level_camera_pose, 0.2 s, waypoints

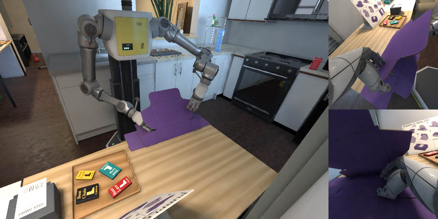R -22 573 716, 81 59 7, 28 -27 -92, 35, tips 15 27 134, 25 78 135, 7 78 135, -10 82 132. L 185 463 817, -28 92 28, 26 -21 94, 66, tips 12 -10 134, 25 -92 135, 6 -92 135, -11 -92 131. Base. Camera 1397, 3 53 85, 100 -5 0
R495643429581559507528473408035t500500500i500500500m500500500r500500500 L546616454472592528526479594066t500500500i500500500m500500500r500500500 B500500500

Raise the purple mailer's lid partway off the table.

R494646429580560507528475407038t499497500r498494500 L546616454472592528526479594065i500501500
